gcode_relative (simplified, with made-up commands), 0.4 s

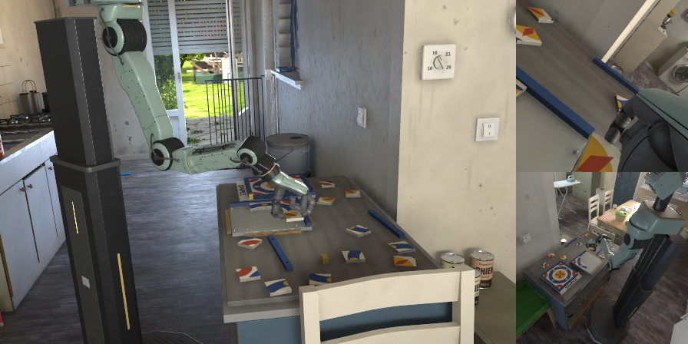R 264 -542 71, -1 -1 -100, 77 -64 0, 31, tips 21 22 132, 21 91 133, 8 53 76, -14 51 68. Base. Camera -811 -1398 617, 70 65 -27, 67 -74 -5

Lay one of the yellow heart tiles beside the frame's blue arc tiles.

G91 G1 X23.2 Y44.2 Z-0.2 A0.0 B-0.1 C28.5 S16.2
